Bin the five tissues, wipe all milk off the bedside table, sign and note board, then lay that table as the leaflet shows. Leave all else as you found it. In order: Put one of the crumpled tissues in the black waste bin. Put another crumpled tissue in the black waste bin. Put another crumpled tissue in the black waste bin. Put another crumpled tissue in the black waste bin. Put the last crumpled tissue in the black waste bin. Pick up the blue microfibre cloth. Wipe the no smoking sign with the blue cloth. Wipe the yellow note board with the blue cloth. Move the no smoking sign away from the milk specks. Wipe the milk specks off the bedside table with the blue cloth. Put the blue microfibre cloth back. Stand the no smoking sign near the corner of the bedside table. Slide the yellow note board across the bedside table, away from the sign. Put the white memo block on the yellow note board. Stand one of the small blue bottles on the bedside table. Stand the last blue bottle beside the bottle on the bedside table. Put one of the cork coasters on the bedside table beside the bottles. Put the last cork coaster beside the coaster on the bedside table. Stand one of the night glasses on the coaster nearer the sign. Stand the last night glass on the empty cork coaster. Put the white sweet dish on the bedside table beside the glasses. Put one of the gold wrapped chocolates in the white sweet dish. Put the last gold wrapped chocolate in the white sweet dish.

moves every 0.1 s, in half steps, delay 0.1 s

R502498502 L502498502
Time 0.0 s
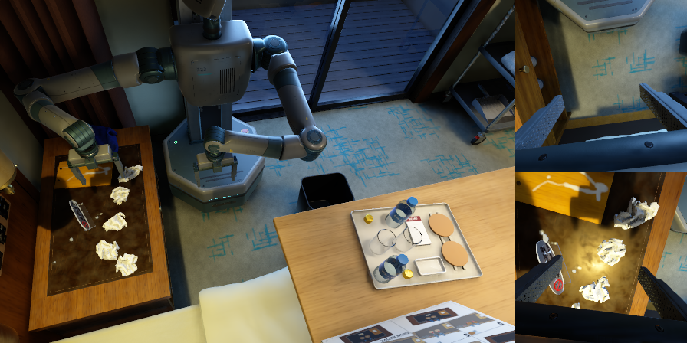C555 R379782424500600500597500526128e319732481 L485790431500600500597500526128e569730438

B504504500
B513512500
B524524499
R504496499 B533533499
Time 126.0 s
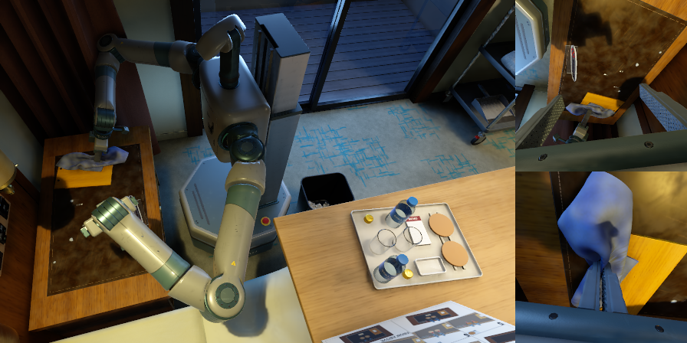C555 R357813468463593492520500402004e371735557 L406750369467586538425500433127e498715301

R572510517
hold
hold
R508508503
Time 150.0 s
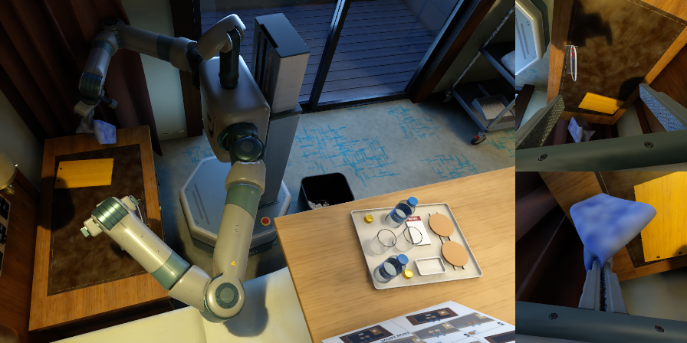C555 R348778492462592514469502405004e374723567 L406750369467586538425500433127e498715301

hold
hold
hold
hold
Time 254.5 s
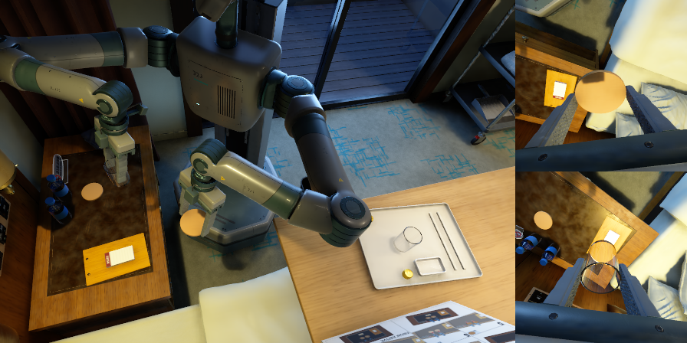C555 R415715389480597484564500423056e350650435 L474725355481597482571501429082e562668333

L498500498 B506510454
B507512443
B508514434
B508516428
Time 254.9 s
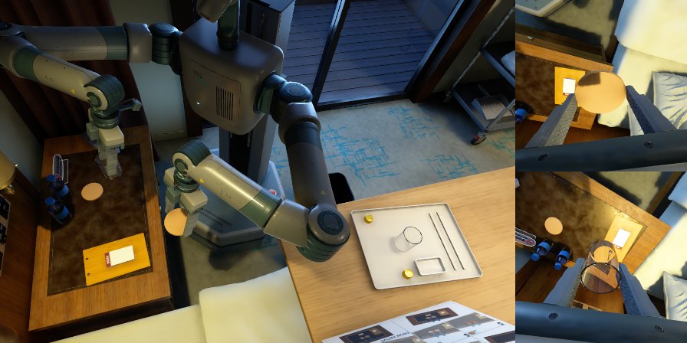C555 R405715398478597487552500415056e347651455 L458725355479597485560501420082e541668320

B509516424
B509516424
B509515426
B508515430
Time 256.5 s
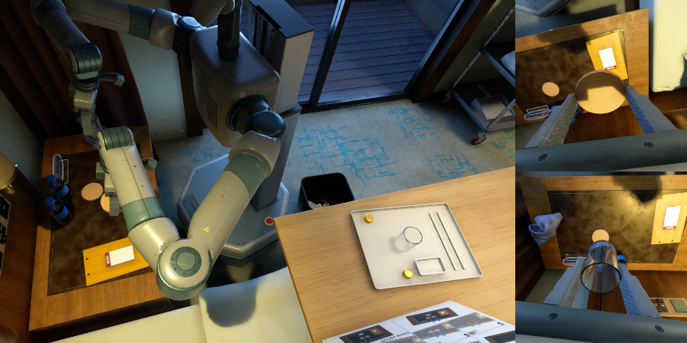C555 R385715432475597497511500401056e356651505 L415727371475597496517501402082e479670304

L454610496500536502500
L438624505500542502500
L426628517500546502500e462582522
L410620537500546502500e437570536
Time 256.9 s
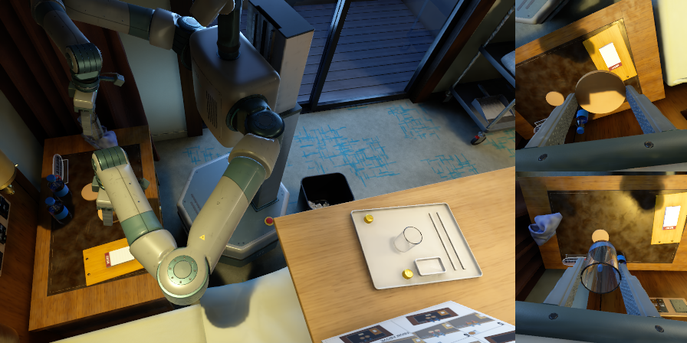C555 R385715432475597497511500401056e356651505 L406746371475597502496501400082e476684305

L399606555500546502500
L391586574500542502500
L387568588499538504500
L383554597499534504500
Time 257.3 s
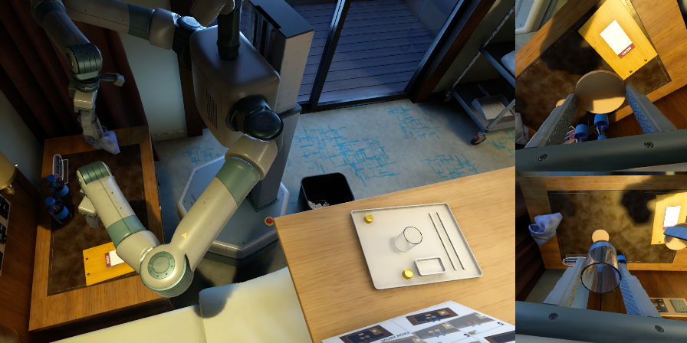C555 R385715432475597497511500401056e356650505 L389764381477597508470501405082e461694315

L384546603499532504500e385530597
L388548602500530502500
L398558594500528502500
L423576570500520502500
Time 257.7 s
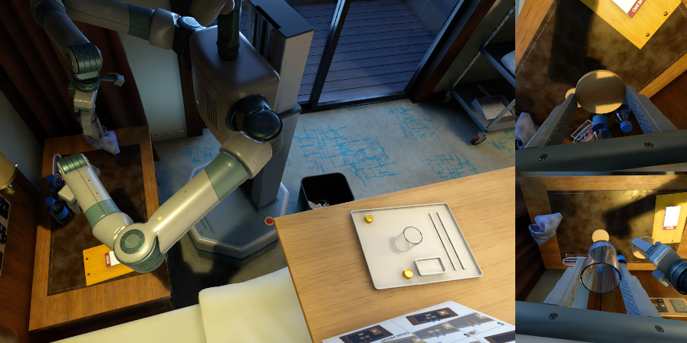C555 R385715432475597497511500401056e356651505 L370773398478597513452501412082e443699333

L452594544499512504500
L478610522499506504500
L492616509e498566534
L498616502
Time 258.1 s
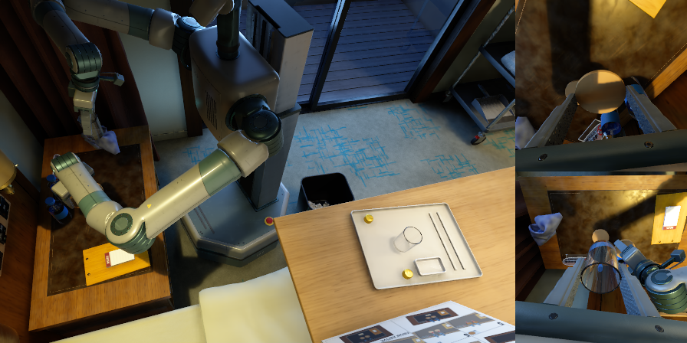C555 R385715433475597497511500401056e356651505 L362788406479597514446500416082e439707341

L500614500
L502598500
L504580501
L502558500
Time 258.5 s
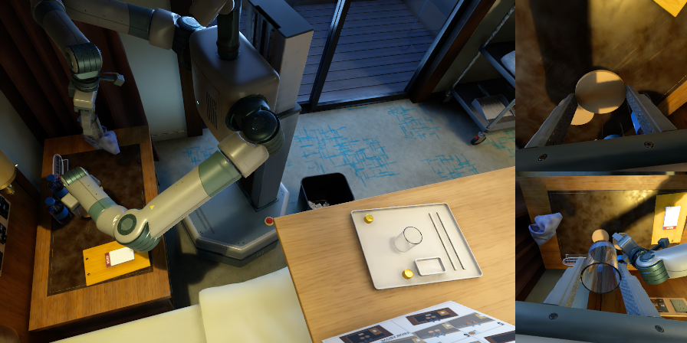C555 R385715433475597497511500401056e356651505 L362809406478597514445500416082e441720347

L502544500500500500524
L500526500
L502512500
hold
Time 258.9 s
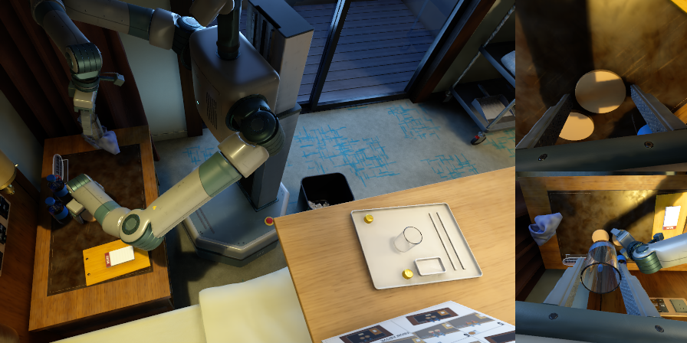C555 R385715433475597497511500401056e356651505 L362817406478597514445500416106e441724349

hold
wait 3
L502496498
hold
hold
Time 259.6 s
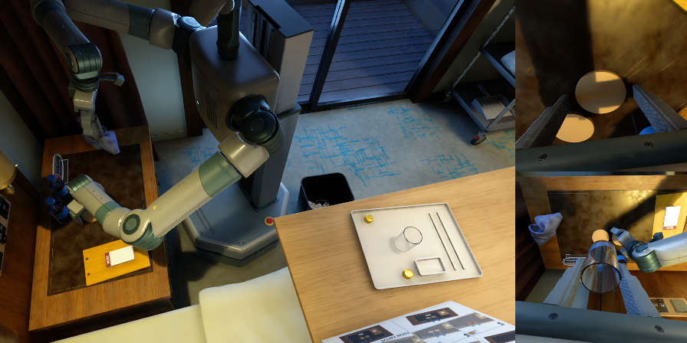C555 R385715433475597497511500401056e356651505 L362817406478597514445500416106e441724349

hold
L504472499500500500503
R502502500 L507444495500500500506e498466477
R494520499 L514412490500498502500e503450460
R482548497 L522396481500494502500e511442447
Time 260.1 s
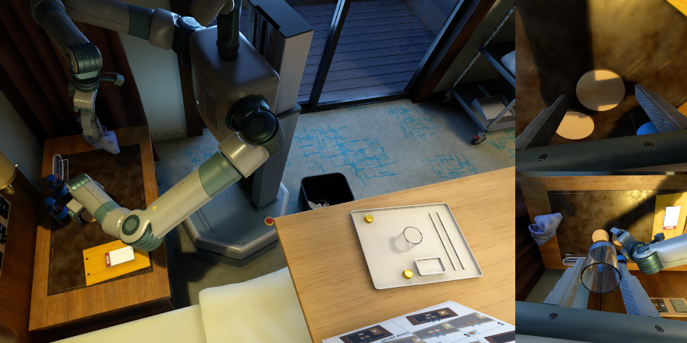C555 R385715433475597497511500401056e356651506 L362812405478597514446500416112e441719345

R468584494500502500500 L544398459501484504500e536446425
R457612492 L563404432501474506500
R449632491 L583414409501466508500
R445642490500502502500 L591416400500460510500
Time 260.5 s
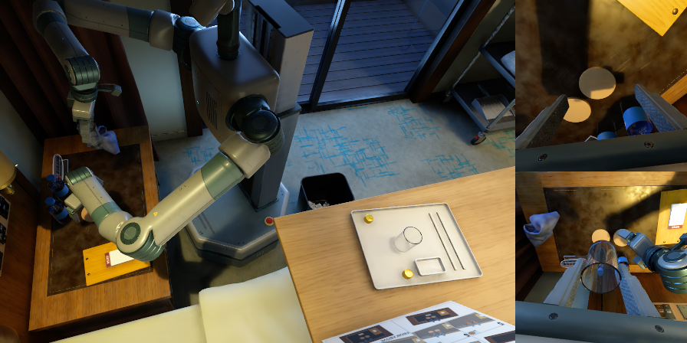C555 R379730432475597497510500401056e354664507 L370795397474596512455498411112e450710330

R443648490e492600511 L595418397500458510500
R443650492500502502500e496594509 L595414397500456510500
R443650492e501588508 L592406403500456510500e603458423
R443650492500502502500e503588505 L587394412500454510500e595450432
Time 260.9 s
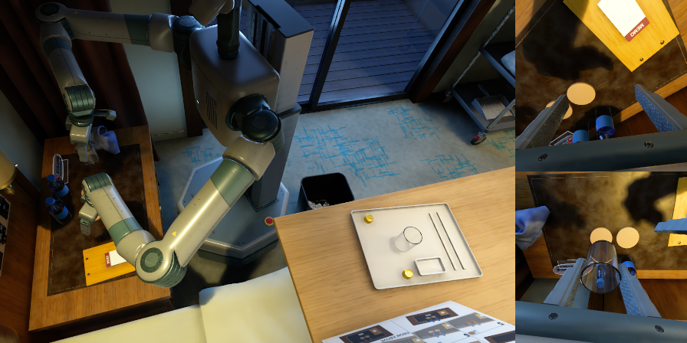C555 R369756430475597498509500400056e353680509 L385780379465594504478496402112e468705313

R441646491e506584501 L576376424500454510500
R443648492500502502500e509584495 L568366437500454510504
R450642493e511582494 L557358451498454510500
R460630495e512572488 L547348466498456510506
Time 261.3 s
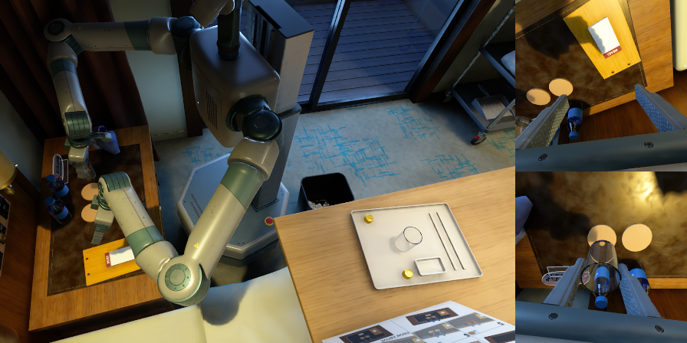C555 R359782429475597499507501400056e354694508 L397759366459591494506496400116e480694305

R476608498498500502500e512562488 L538342480498458510500
R490584498e512552490 L530338493500460510500
R498562498e510540490 L525338498501460508500
R502546500500500500524e508528491 L522338502501462508504
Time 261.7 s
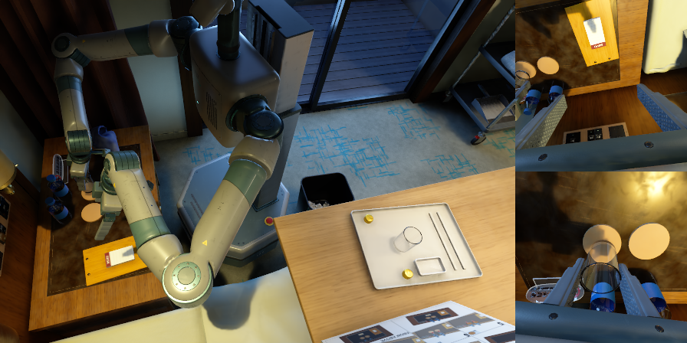C555 R354799429474597499507500400056e356702507 L403736363456589485527497404119e480683303

R500526500 L520346502499464508500
L518358503499466508500e482378521
R502502500 L516386503499474506500e498378520
L512416502499480504500e509390518
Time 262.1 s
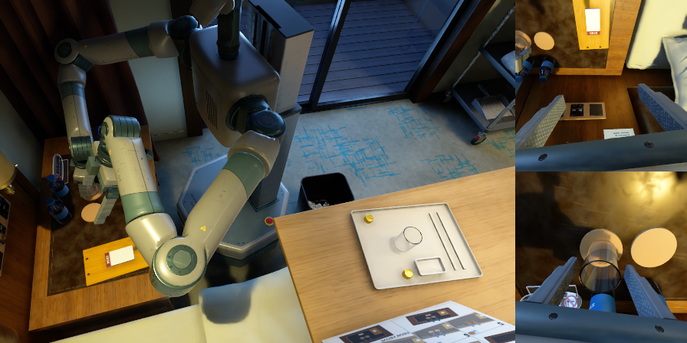C555 R354805429475597499507501400080e357706506 L406710363456586475548499412123e476665306

L508450501e510432512
hold
hold
L502498500
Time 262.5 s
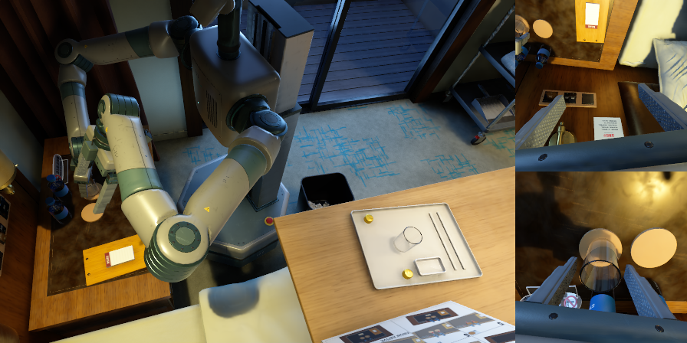C555 R354806429475597499507500400080e357706506 L408699363456585471555500417123e477650308

hold
R502494500
R504474501
R506448501498500502504
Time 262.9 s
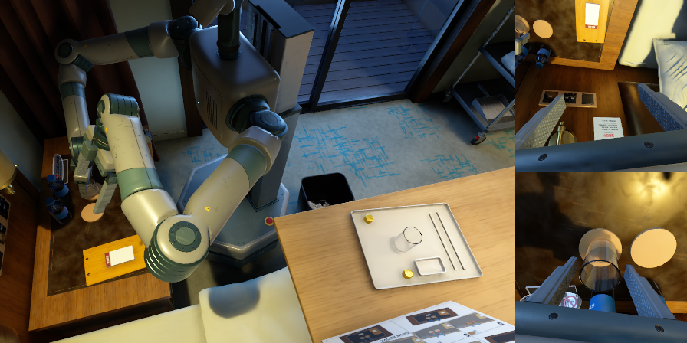C555 R355805429475597499507500400080e357706506 L408699363457585471555500417123e478650308

R510418502
R513400504500500502506e488446512
R516388501500498502500e486434508
R516382499500494502505e489432506
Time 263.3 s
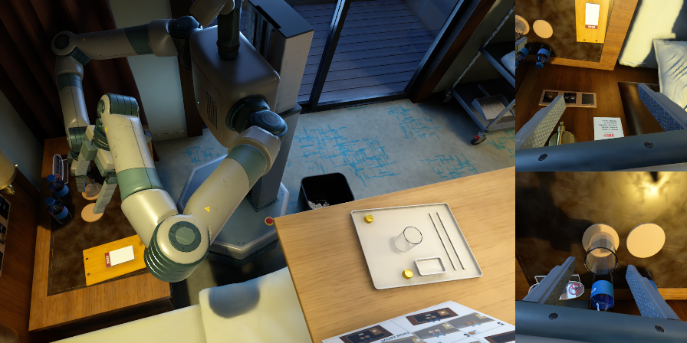C555 R356789429473596497508499400086e355697509 L408699363457585471555500417123e478650308

R518372491497484508500e490430510
R521362485494472511504e492424511
R524354478491462515500e494418511
R527350474491458517505e496414513 Le500504500
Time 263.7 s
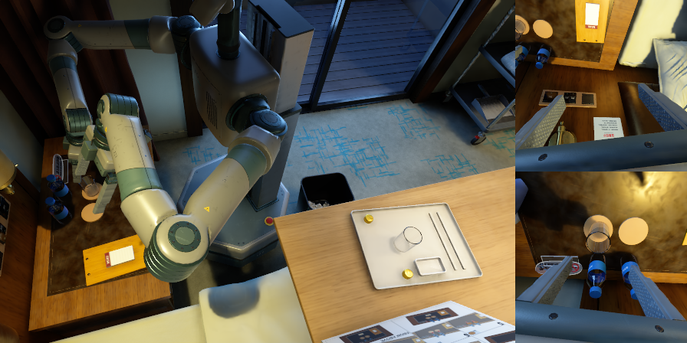C555 R360766426469594490522497402095e353684511 L408699363457585471555500417123e478650308

R525346474491456517500e499410516
R527346474491456517507
R527346472491456517500
R529348473491456519508
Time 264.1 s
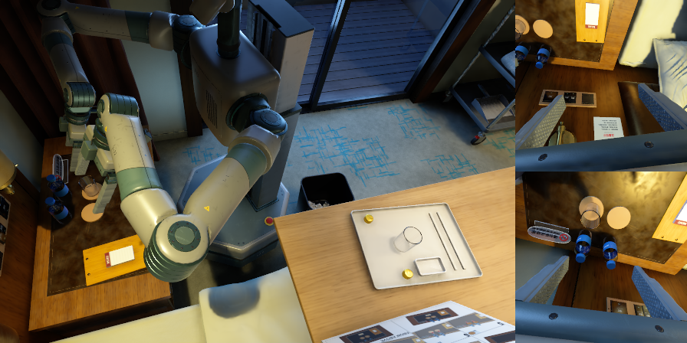C555 R364740421464590476547495412107e354669514 L408699363457585471555500417123e477649308

R527346472491456519500e515414521
R529346475491456519506
R527354474491460517500
R526368478491462515503
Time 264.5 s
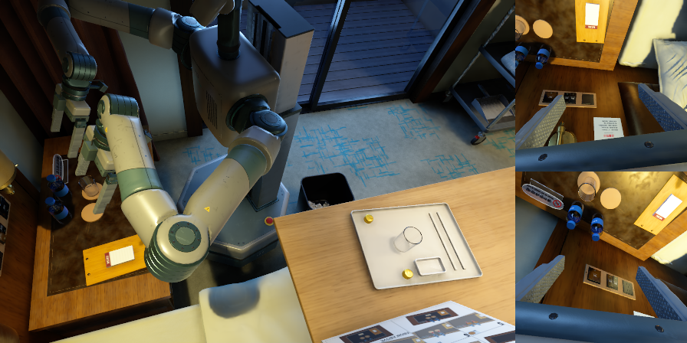C555 R368714417462584462568498427121e356655518 L408699363457585471555500417123e478650308

R522396481494470511500
R514424488494478509500
R510456492
R507478497498494502500
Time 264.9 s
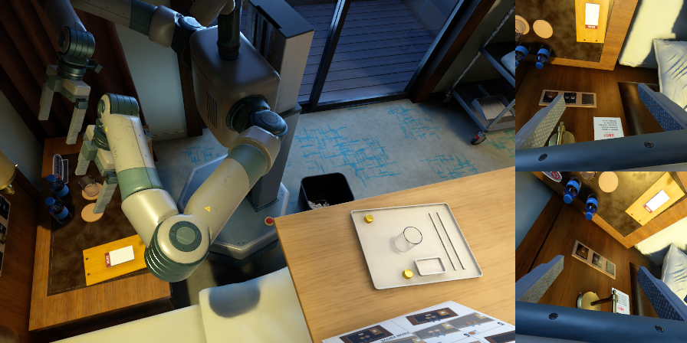C555 R371699414463581454578500438124e358648521 L408699363457585471555500417123e478650308

hold
R502498500
hold
hold
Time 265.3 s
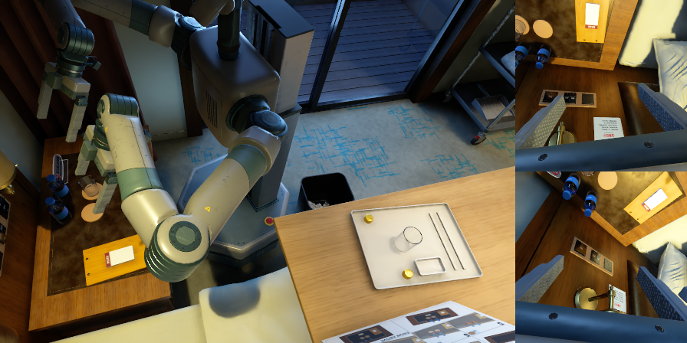C555 R371698414464580453579500439124e358648521 L408699363457585471555500417123e478650308

hold
hold
hold
B499498505
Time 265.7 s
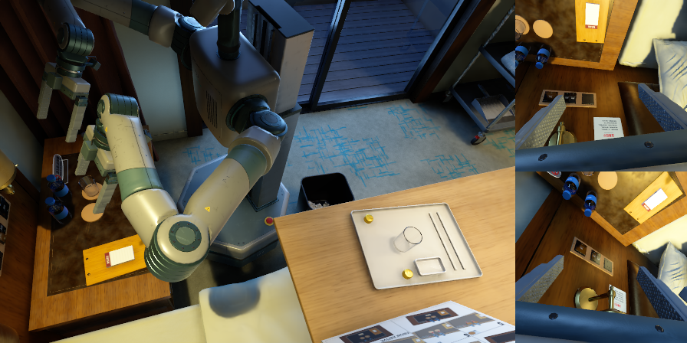C555 R371699414464580453579500439124e358648521 L408699363457585471555500417123e478650308

B496494516
B493490530
B491485542
B488481553
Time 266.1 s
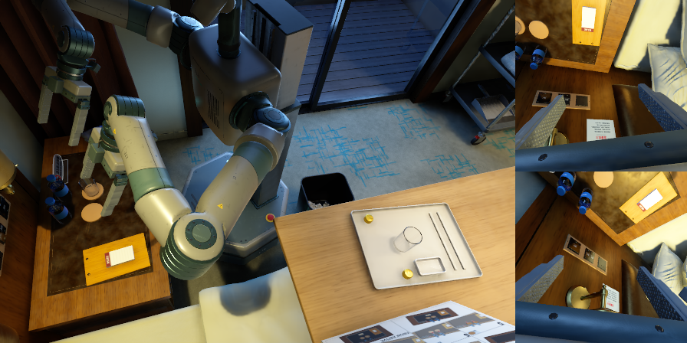C555 R375699408468580450584500445124e354648514 L416699360459585468562500421123e490650311

B486477563
B485475570
B485473575
B484473577
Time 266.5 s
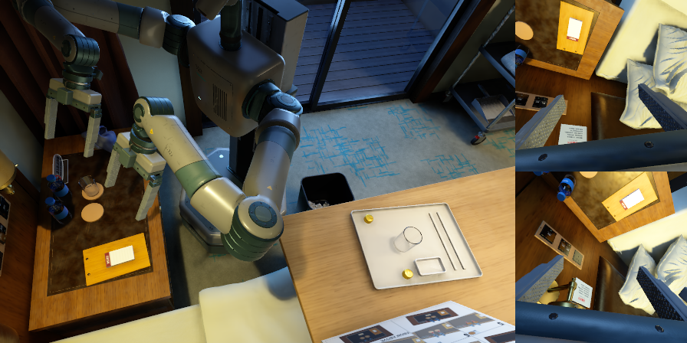C555 R388698395478580445593500463124e346648495 L438699356466585460576500435123e520650323

B484473577
B485474574
B486475569
B487478561
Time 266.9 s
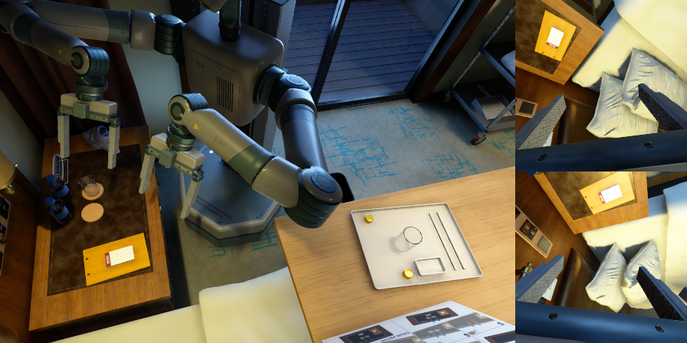C555 R403698385489580442598500482124e343648477 L459699356474585455587500451123e543650337

B489482552
B491487540
B494491527
B497496513
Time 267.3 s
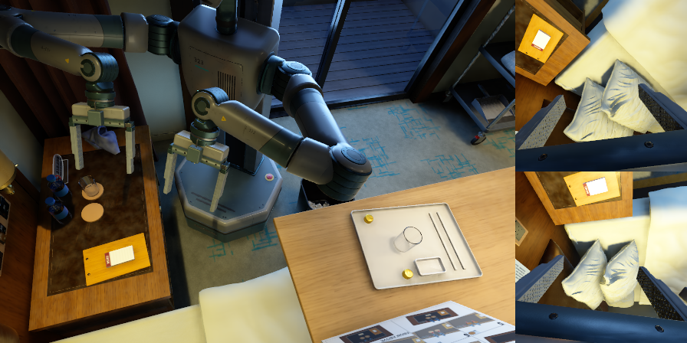C555 R416699379498580441600500496124e343648459 L475699359481585451594500465123e564650356

B498499508
B495500514
B490500527
B486500539
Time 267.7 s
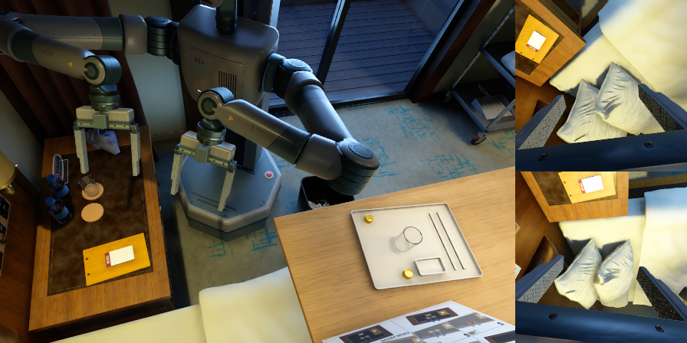C555 R422699377501581441600500501124e345648454 L482699360484586451595500469123e571650361

B482500550
B478499560
B475499568
B474498574
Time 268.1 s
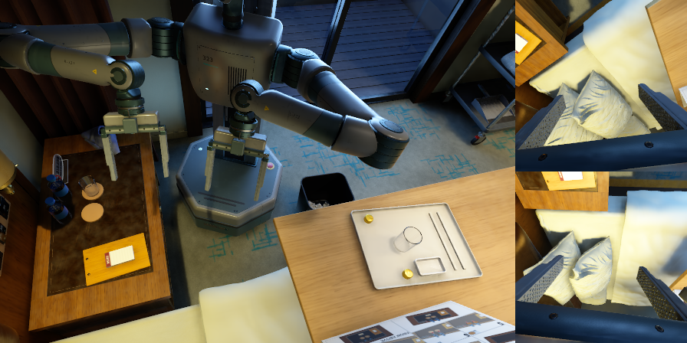C555 R443699375509580441599500516124e354648442 L505699366491585449599500483123e589650377

B473498577
B472499578
B473499577
B474499574
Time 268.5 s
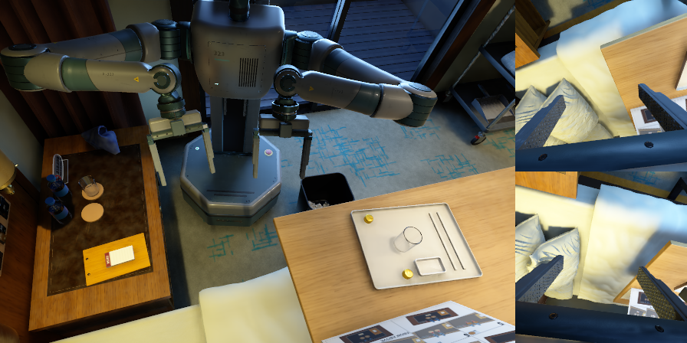C555 R475699377522581445593500537124e373648423 L538699383503585448600500506123e617650411

B476499568
B479499559
B483499549
B487500539
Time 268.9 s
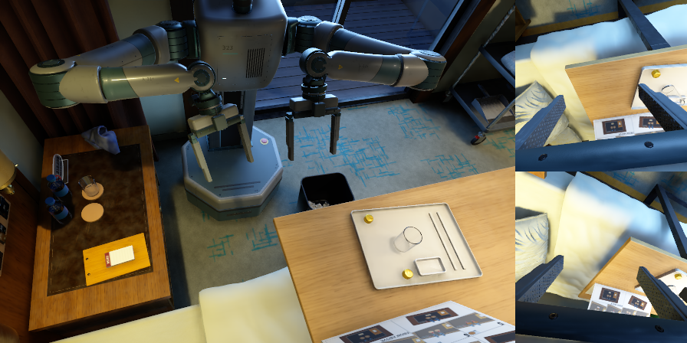C555 R504698386533580451583500556124e398648407 L564699404513585450597500526123e637650453

B491500526
B495500513
B502499506
B510496510
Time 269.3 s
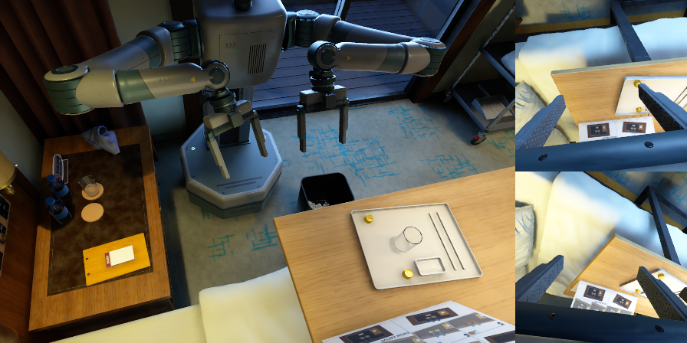C555 R511698388536580452580500560124e404648404 L570699410516585450595500531123e641650463

B519492519
B527489529
B536487537
B543484545
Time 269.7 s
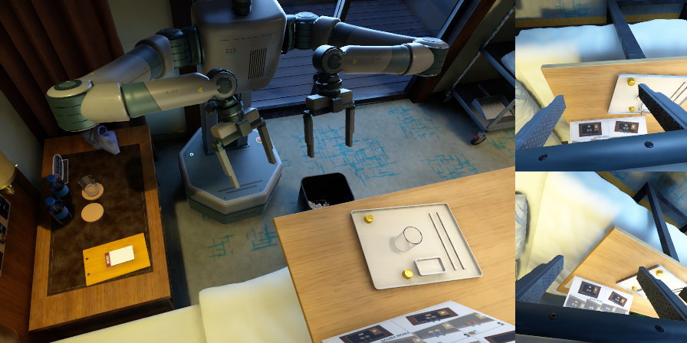C555 R521699378539580455575500566124e413648385 L578699404520585452592500539123e644650462

B548482551
B553481556
B556480560
B558479562
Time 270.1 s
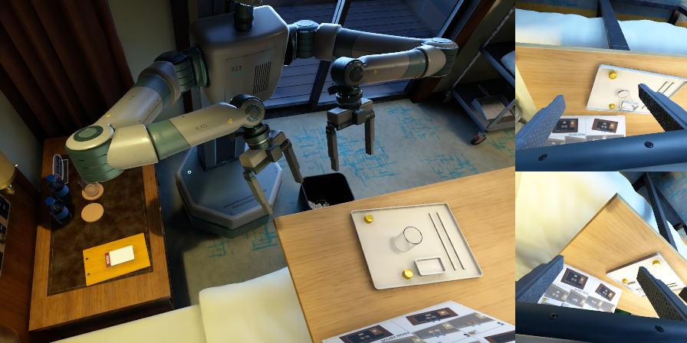C555 R544699360546580463563500577124e437648350 L596699395528585456585500553123e653650463

B559479563
B558479561
B556480559
B552482555
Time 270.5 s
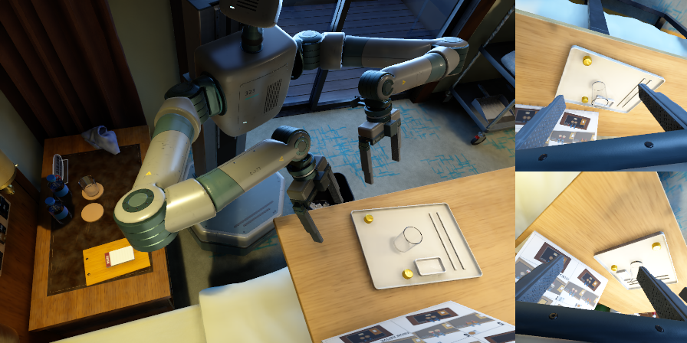C555 R574699344552581472548500588124e469648315 L619699388535585462574500568123e661650466

B546483549
B539485542
B532488535
B525491527
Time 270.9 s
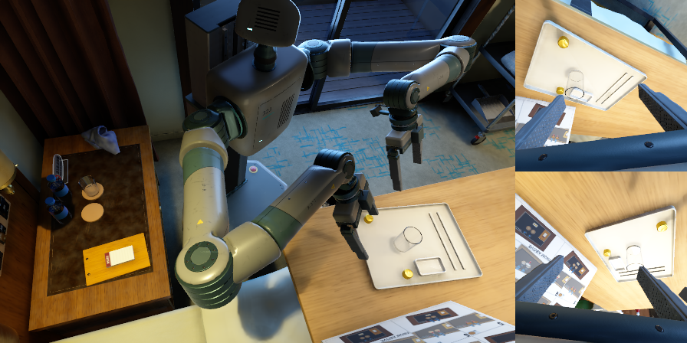C555 R596699337555581479537500593124e496648295 L635699386540585467564500577123e667649469

B516494517
B507497508
hold
hold
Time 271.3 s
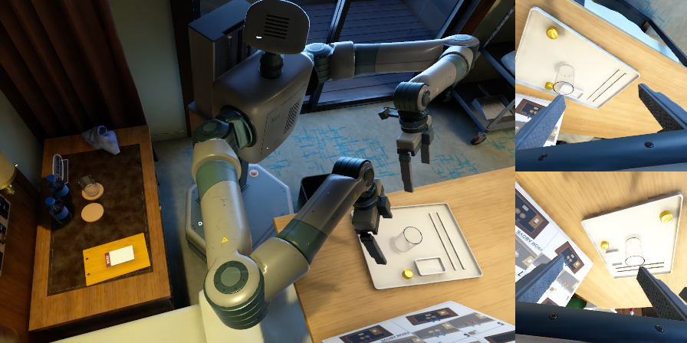C555 R602699336556581480533500594124e504648290 L639699387541585468562500579123e669649470

hold
hold
hold
hold
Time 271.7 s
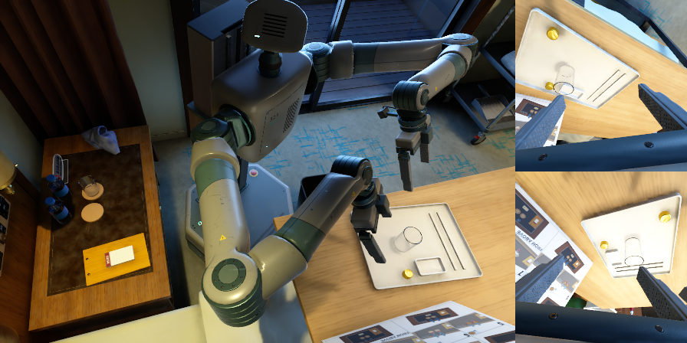C555 R602699336556581480534500594124e504648290 L639699387541585468562500579123e669650470

hold
R510504502498488502500
R524510502495474505497
R542520501492456509500
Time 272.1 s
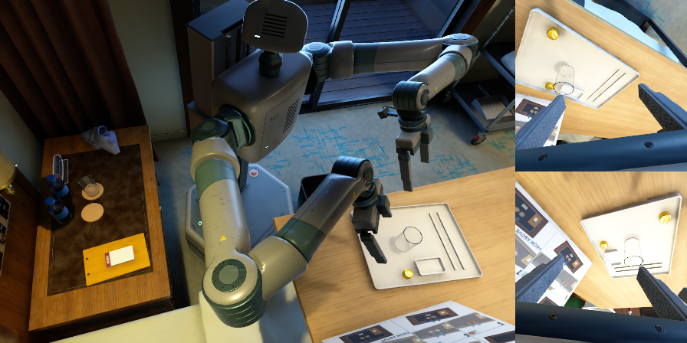C555 R603699336556581483528501596124e504649290 L639699387541585468562500579123e669650470

R554524504490444510500
R560528505490436510500
R560528505490434512496
R560528503490432512500
